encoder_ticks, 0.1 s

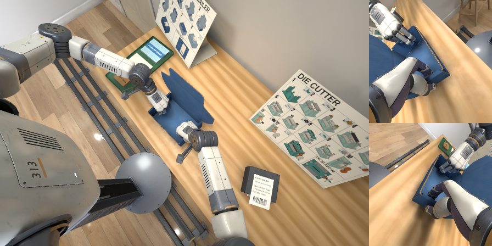R joints 55 41 -89 100 83 -46 -42, 420 -78 44, 0 -6 -100, -6 100 -6, 12, tips 16 36 122, 24 63 125, 7 64 124, -10 43 56, -22 42 51. L joints 49 46 -84 102 73 -50 -36, 414 128 28, 0 16 -99, -3 99 16, 3, tips 16 -31 125, 22 -49 121, 7 -49 123, -10 -43 54, -22 -41 51. Torso joints 800. Base. Camera 345 -238 798, 15 28 -95, 77 -64 -7
2675,2514,1031,3182,2987,1525,1565,12,16,36,122,24,63,125,7,64,124,-10,43,56,-22,42,51,2608,2568,1089,3213,2878,1479,1636,3,16,-31,125,22,-49,121,7,-49,123,-10,-43,54,-22,-41,51,800,0,0,2048

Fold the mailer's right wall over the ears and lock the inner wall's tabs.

2673,2518,1041,3171,3019,1524,1530,1,18,62,111,21,45,118,5,47,117,-11,43,56,-21,41,52,2596,2563,1086,3189,2894,1491,1614,0,19,-69,107,21,-44,119,5,-38,117,-11,-43,56,-21,-41,51,799,0,0,2048
